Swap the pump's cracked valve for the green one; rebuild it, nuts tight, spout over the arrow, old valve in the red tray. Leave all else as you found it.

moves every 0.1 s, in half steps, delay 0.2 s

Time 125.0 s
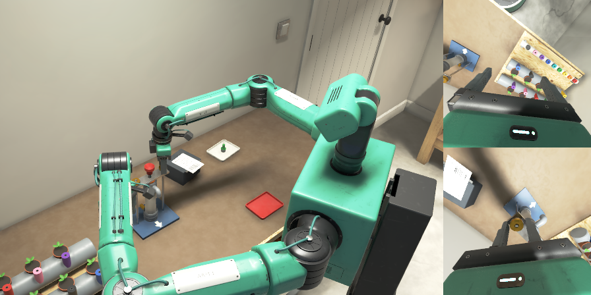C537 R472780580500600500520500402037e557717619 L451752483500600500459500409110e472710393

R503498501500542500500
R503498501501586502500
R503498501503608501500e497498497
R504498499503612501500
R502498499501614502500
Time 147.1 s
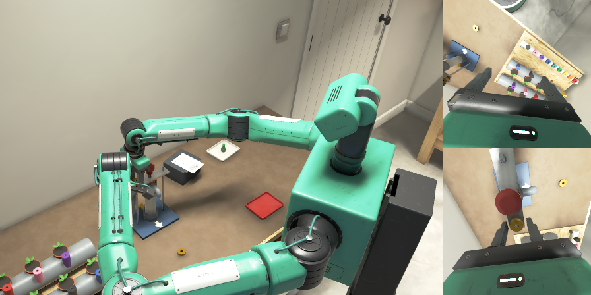C537 R450781561500600499566500425042e538738593 L450752483500600500459501409110e472710393

R504498500500500500460
R504498500500500500470
hold
hold
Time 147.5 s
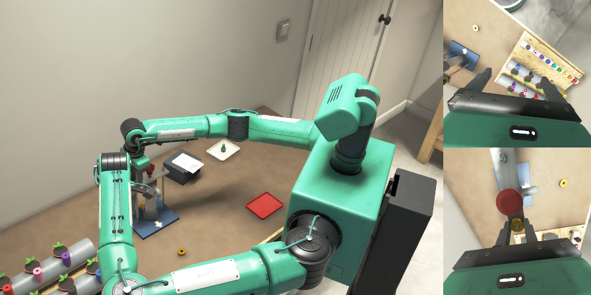C537 R450781561500600499566500425028e538738593 L450752483500600500459501409110e472710393

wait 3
R504498500500454500500
R504498500500408500500
R504498500498386501500
R504498500500384500500
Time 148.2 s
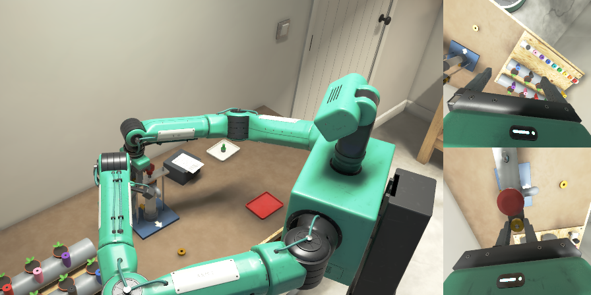C537 R450781561499600499581500441028e538736594 L450752483500600500459501409110e472710393

R506498500500382500500
R506498500500384500500
R506498500500384500500
R506498500500384500500
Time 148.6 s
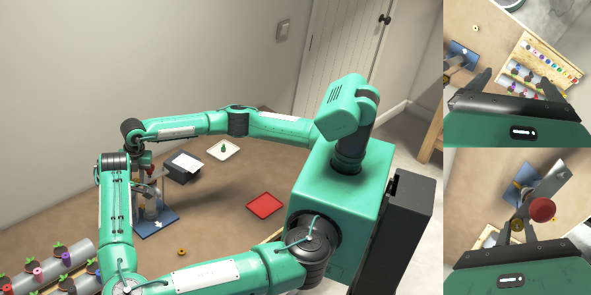C537 R450781561499600499598501520028e538733595 L450752483500600500459501409110e473710393

R506498500500384500500
R506498500500386500500
R507498501500384500500
R507498501500384500500
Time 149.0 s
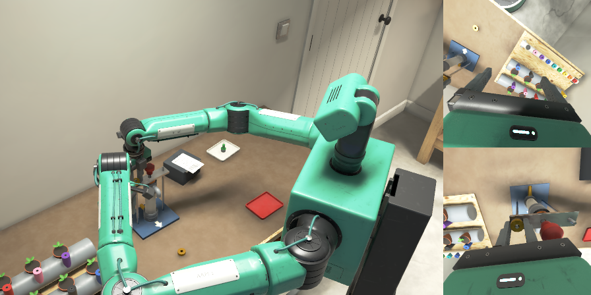C537 R450781561499600499542501591028e538730596 L450752483500600500459501409110e473710393

R507498501500384500500
R507498501500384500500
R508498503500384500500
R508498503500384500500e499498498
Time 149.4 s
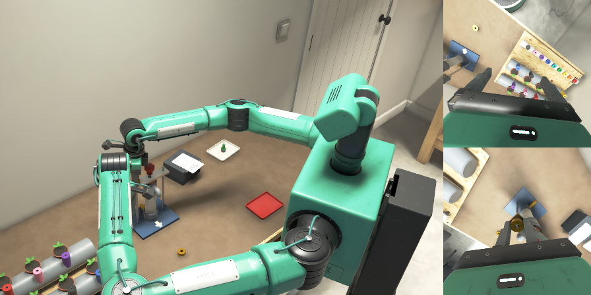C537 R450781561499600499461500592028e538728596 L450752483500600500459501409110e473710393

R508498503500384500500
R508498503500384500500
R508498503500384500500
R506498504500384500500
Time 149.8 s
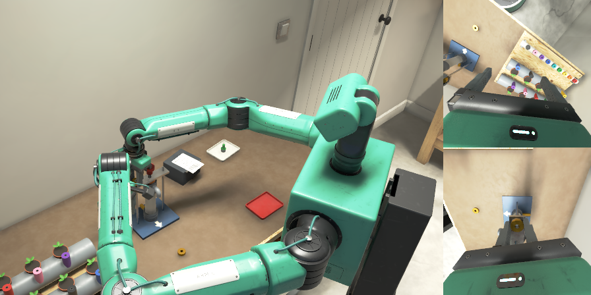C537 R450781561499600499410500543028e538727597 L450752483500600500459501409110e473710393

R506498504500384500500
R506498504500384500500
R506498504500384500500
R506498504500388500500
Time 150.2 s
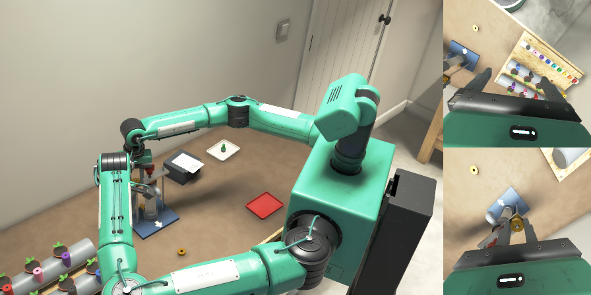C537 R450781561499600499408499461028e538725597 L450752483500600500459501409110e472710393

R504498505500406500500
R504498505500428500500
R504498505500458500500
hold
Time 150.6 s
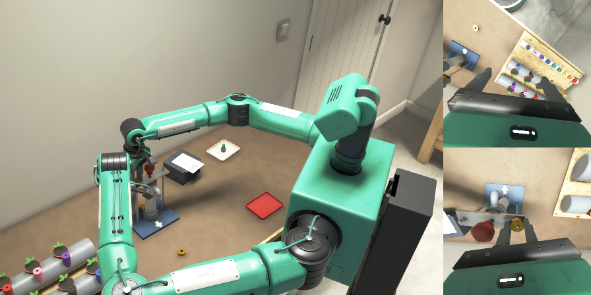C537 R450781561500600499457499410028e537724597 L450752483500600500459501409110e472710394

hold
hold
R503498503500500500510
R503498503500500500509
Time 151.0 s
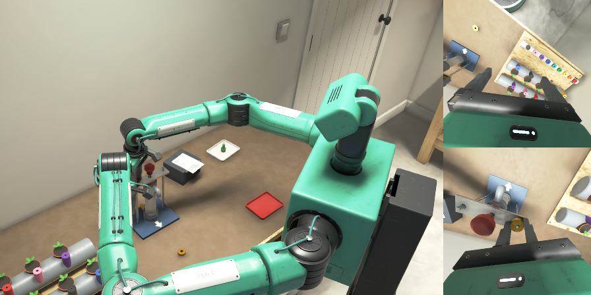C537 R450781561500600499468499405028e537723597 L450752483500600500459501409110e472710394

hold
hold
R504498500501524502500
R504498500501568502500
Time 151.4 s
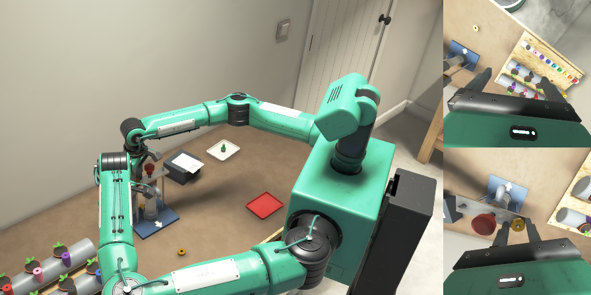C537 R450781561500600499468499405037e537723597 L450752483500600500459500409110e472710394

R504498500500602500500
R503498501500614500500
R503498501500614500500e496518491
R503498501500614500500
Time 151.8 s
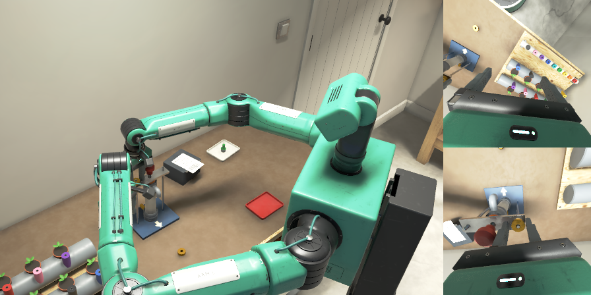C537 R450781561500600499418499442037e538724597 L450752483500600500459501409110e472710393

R504498500498614501500
R503498501501614502500
R503498501500616500500
R504498499500614500500
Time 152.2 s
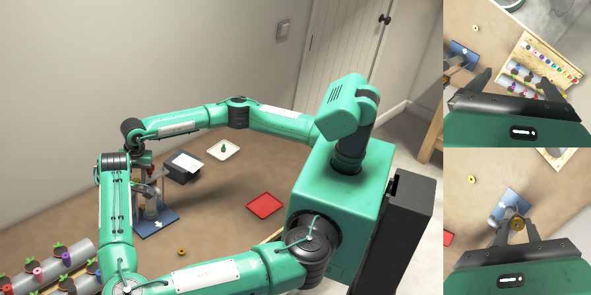C537 R450781561499600499402500521037e538727597 L450752483500600500459501409110e472710393

R504498499500614500500
R503498501500614500500
R503498501500616500500
R504498500500616500500
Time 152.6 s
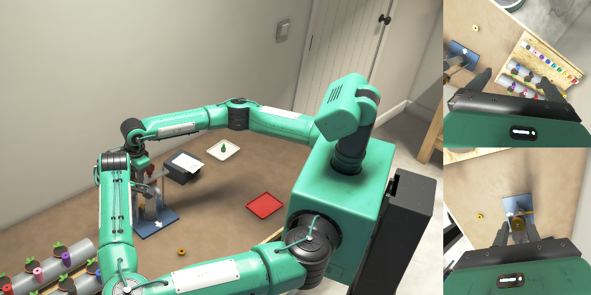C537 R450781561500600499459501591037e538728596 L450752483500600500459501409110e472710393

R504498500500614500500
R503498501500614500500
R503498501500614500500
R503498501500614500500
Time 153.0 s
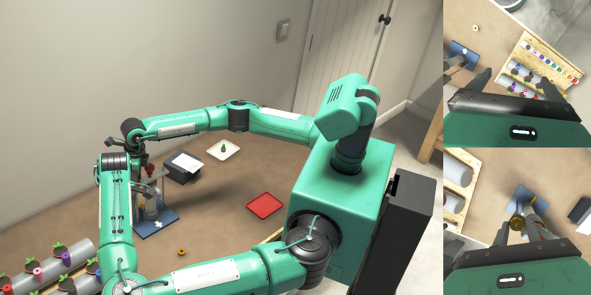C537 R450781561500600499531501595037e538730596 L450752483500600500459501409110e472710393

R504498500502614499500
R504498500502614499500
R502498499500614500500
R503498501500614500500
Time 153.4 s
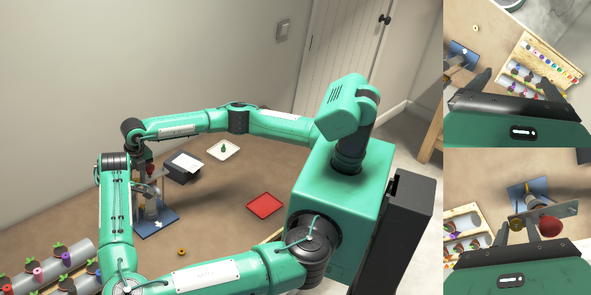C537 R451781561500600499595501531037e538732595 L450752483500600500459501409110e472710393

R503498501500614500500e497518488
R504498500500614500500
R504498499500604500500
R502496499500584500500
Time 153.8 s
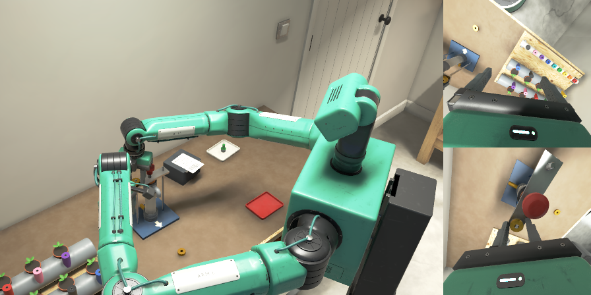C537 R450781561500600499592500460037e538736594 L450752483500600500459501409110e472710393

R503498501500556500500
R504500500500524500500
R504498500500506500500
R503498501
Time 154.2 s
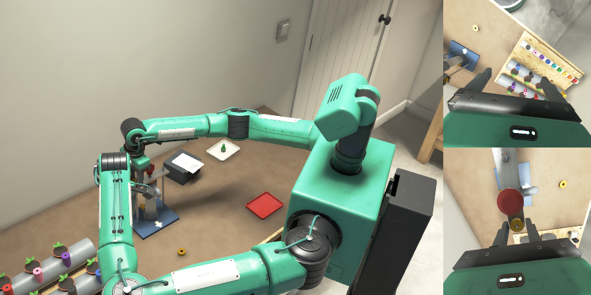C537 R450781561499600499567500425037e538737594 L450752483500600500459501409110e472710393

R503498501500500500463
hold
hold
hold
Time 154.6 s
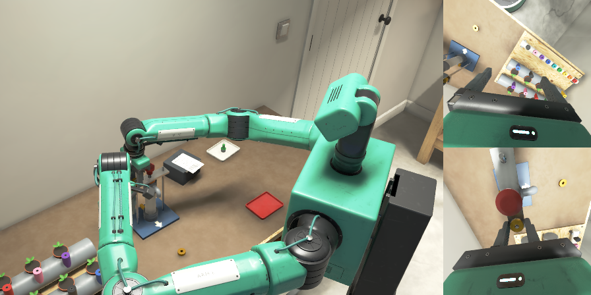C537 R450781561500600499566500425028e538737593 L450752483500600500459501409110e472710393

R504498500500474500500
R504498500500430500500
R504498500500398500500
R504498500500386500500
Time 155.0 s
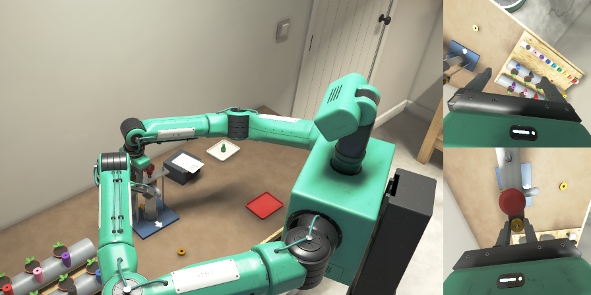C537 R450781561500600499587500450028e538736594 L450752483500600500459501409110e472710393

R504498500500384500500
R506498500500384500500
R506498500500384500500
R506498500500384500500
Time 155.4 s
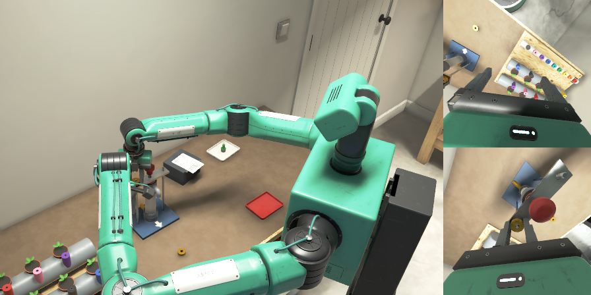C537 R450781561499600499598501520028e538733595 L450752483500600500459501409110e472710393

R506498500498386501500
R506498500500384500500
R506498500500384500500
R507498501500384500500
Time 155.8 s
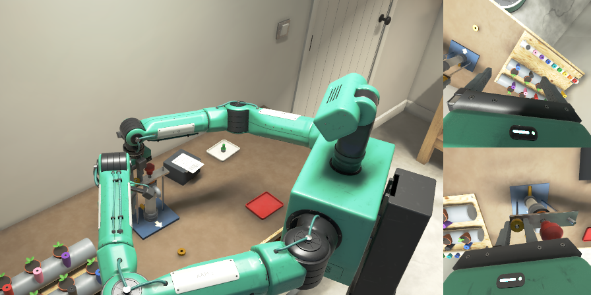C537 R450781561499600499551501586028e538730596 L450752483500600500459501409110e473710393

R509498501500384500500e497500497
R507498501500386500500
R508498503500386500500
R508498503500384500500
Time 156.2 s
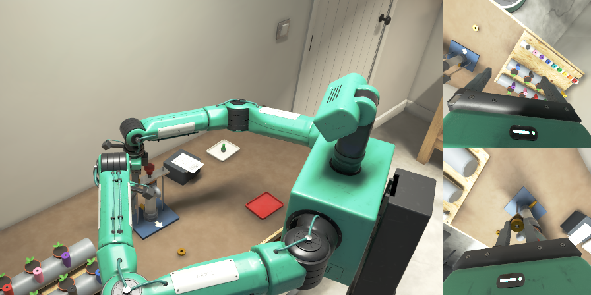C537 R450781561499600499471500596028e538729596 L450752483500600500459501409110e473710393

R508498503500384500500
R508498503500384500500
R508498503502384499500
R506498504502384499500
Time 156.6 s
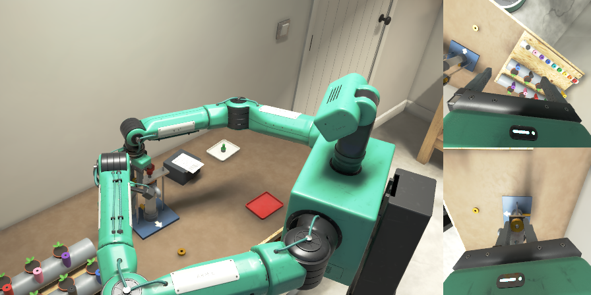C537 R450781561499600499409499542028e538727597 L450752483500600500459501409110e473710393

R506498504502386499500
R506498504500386500500
R506498504500384500500
R506498504500384500500
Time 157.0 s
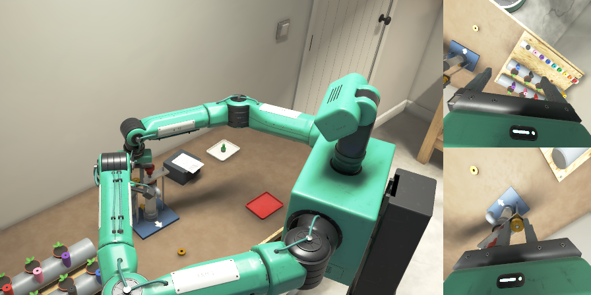C537 R450781561499600499412499452028e538725597 L450752483500600500459501409110e472710393

R504498505500396500500
R504498505500414500500
R504498505500444500500
R504498505500474500500
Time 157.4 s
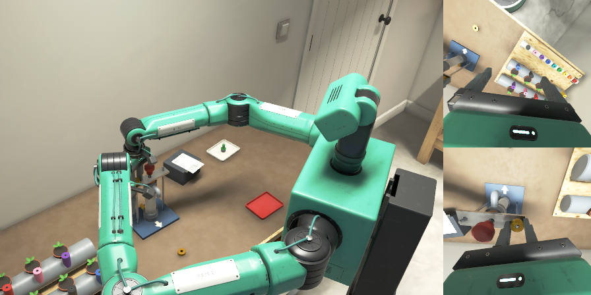C537 R450781561500600499458499409028e538724597 L450752483500600500459501409110e472710393

hold
hold
R503498503500500500510
R503498503500500500509
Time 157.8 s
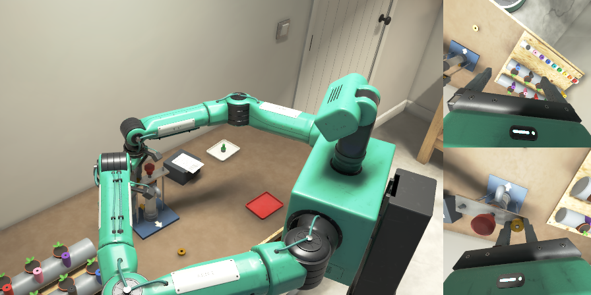C537 R450781561500600499469499405028e538723597 L450752483500600500459501409110e472710393

hold
hold
R504498500501508502500
R504498500501546502500
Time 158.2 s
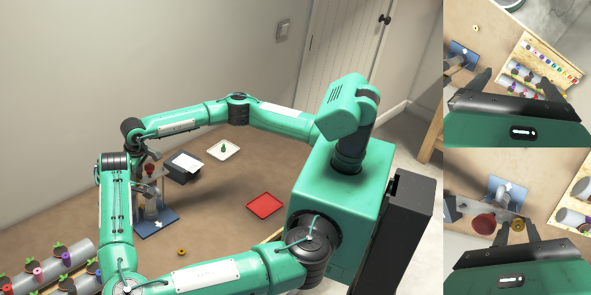C537 R450781561500600499469499405037e538723597 L450752483500600500459500409110e472710394

R503498501500588500500
R503498501500610500500
R503498501500614500500
R503498501500614500500
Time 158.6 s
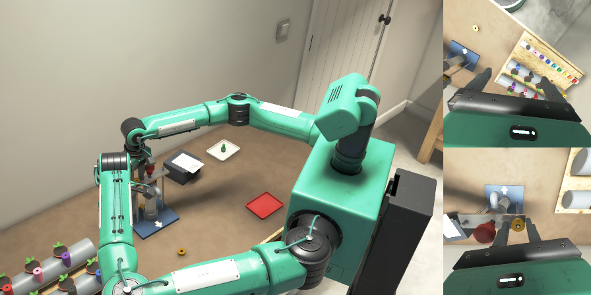C537 R450781561499600499425499434037e538724597 L450752483500600500459501409110e472710393

R503496501500614500500e496516491
R504498500500614500500
R504498500500614500500
R503498501500614500500
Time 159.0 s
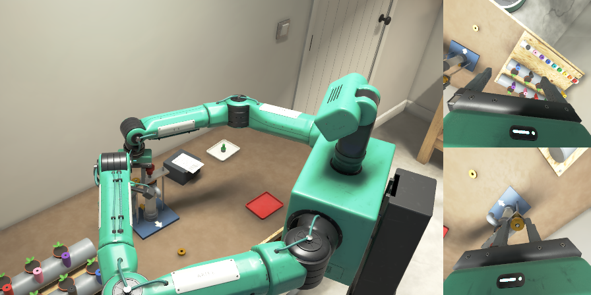C537 R450781561500600499401500512037e538726597 L450752483500600500459501409110e472710393

R502498499501614502500
R504498499501614502500
R504498500500614500500
R503498503500614500500
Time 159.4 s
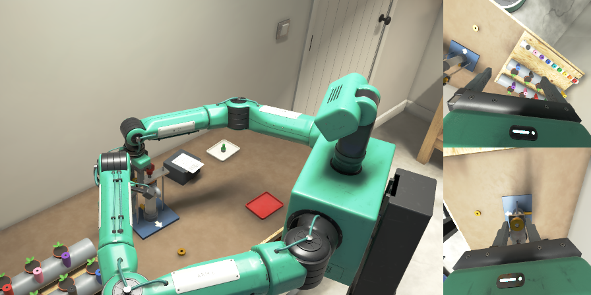C537 R450781561499600499442500581037e538728596 L450752483500600500459501409110e472710393

R503498501500614500500
R504498499500614500500
R504500500500614500500
R503498501500614500500
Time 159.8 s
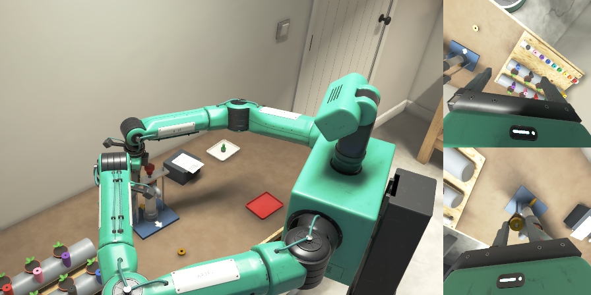C537 R450781561500600499521501598037e538730596 L450752483500600500459501409110e472710393

R503498501500614500500
R503498501500614500500
R504498500500614500500
R504498500500614500500e496518489
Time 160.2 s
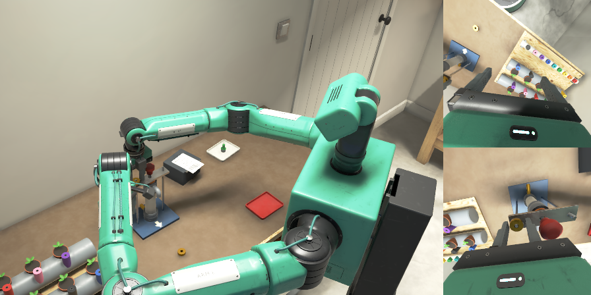C537 R450781561500600499587501550037e538732595 L450752483500600500459501409110e472710393

R503498501500614500500
R503498501500614500500
R502498499500610500500
R504498499500592500500
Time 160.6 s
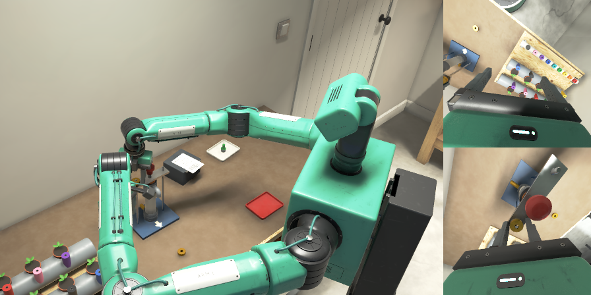C537 R450780561499600499595500469037e538735595 L450752483500600500459501409110e472710393

R504498500500570500500
R504498500502540499500
hold
R503498501500502500500
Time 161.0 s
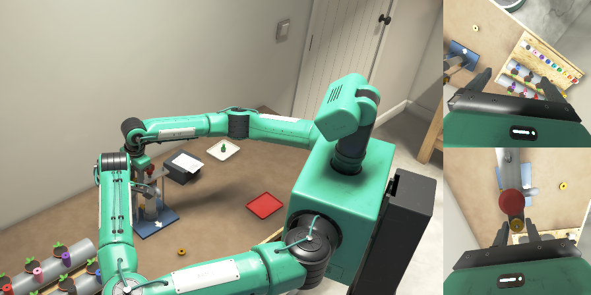C537 R451781561499600499566500425037e538737594 L450752483500600500459500409110e472710393

R503498501498500501463
hold
hold
hold
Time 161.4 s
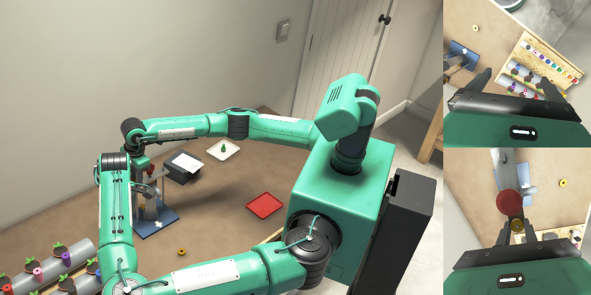C537 R450781561499600499566500425028e538737594 L450752483500600500459501409110e472710393

R504498500500492500500
R504498500500452500500
R504498500500410500500
R504498500500390500500
